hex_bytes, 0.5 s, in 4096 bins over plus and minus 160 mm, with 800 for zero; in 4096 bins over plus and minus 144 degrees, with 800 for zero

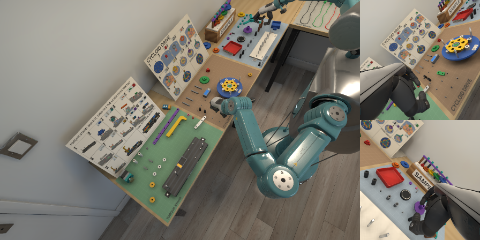R 416 802 1092, 0 100 0, -86 0 50, 14, tips 18 26 107, 17 68 108, 6 43 74. L 86 790 457, 0 100 0, 65 0 -76, 9, tips 17 -30 106, 18 -65 108, 6 -43 74. Base. Camera 916, -11 87 47, 99 13 0

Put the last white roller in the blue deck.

3A57828328017FB9F4D958008008008008008008008008007C182A7FE80180080DE7C800800800800800800800800800800800800
